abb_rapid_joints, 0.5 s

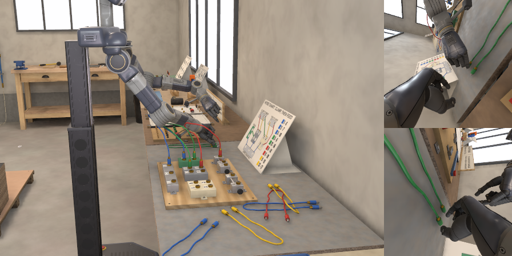R joints 2 38 -80 56 -17 -22 12, 562 108 882, 70 -10 -71, 21 97 7, 13, tips 15 27 125, 15 67 125, 6 43 74, -10 41 66, -21 39 59. L joints 52 55 -80 60 107 -55 -123, 605 219 980, 59 -14 -80, 12 99 -8, 13, tips 15 -27 124, 15 -67 125, 6 -43 74, -10 -40 66, -21 -39 59. Torso joints 741. Base. Camera 138 -2072 1524, 14 96 -25, 99 -14 -1
T_ROB_R: MoveAbsJ [2.2,38.2,-80.2,55.9,-16.7,-22.4,11.7], vmax, fine, tool0;
T_ROB_R: g_MoveTo 13.4;
T_ROB_R: Set_thumb [14.9,26.7,124.5];
T_ROB_R: Set_index [15.3,67.0,125.3];
T_ROB_R: Set_middle [6.1,43.2,74.3];
T_ROB_R: Set_ring [-9.8,40.7,65.8];
T_ROB_R: Set_little [-21.5,39.3,59.2];
T_ROB_L: MoveAbsJ [52.1,54.9,-80.2,59.9,107.2,-54.6,-122.7], vmax, fine, tool0;
T_ROB_L: g_MoveTo 13.0;
T_ROB_L: Set_thumb [15.5,-27.1,124.0];
T_ROB_L: Set_index [15.4,-67.2,125.1];
T_ROB_L: Set_middle [5.8,-43.1,74.1];
T_ROB_L: Set_ring [-9.5,-40.1,65.6];
T_ROB_L: Set_little [-21.3,-39.1,59.4];
Set_torso [741.0];
Set_base [0.0,0.0,0.0];

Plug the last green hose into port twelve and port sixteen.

T_ROB_R: MoveAbsJ [-2.8,35.6,-73.4,48.2,-25.9,-17.3,17.0], vmax, fine, tool0;
T_ROB_R: g_MoveTo 0.0;
T_ROB_R: Set_thumb [14.9,34.9,124.4];
T_ROB_R: Set_index [15.4,60.0,125.4];
T_ROB_R: Set_middle [5.7,43.5,74.2];
T_ROB_R: Set_ring [-9.8,40.7,65.9];
T_ROB_R: Set_little [-21.3,39.4,59.2];
T_ROB_L: MoveAbsJ [51.6,54.9,-80.0,59.1,107.4,-54.7,-123.1], vmax, fine, tool0;
T_ROB_L: Set_thumb [15.4,-27.2,124.0];
T_ROB_L: Set_index [14.6,-67.1,125.3];
T_ROB_L: Set_middle [5.7,-43.2,74.2];
T_ROB_L: Set_ring [-9.6,-39.5,64.9];
T_ROB_L: Set_little [-21.1,-39.0,59.4];
Set_base [0.1,0.0,0.0];
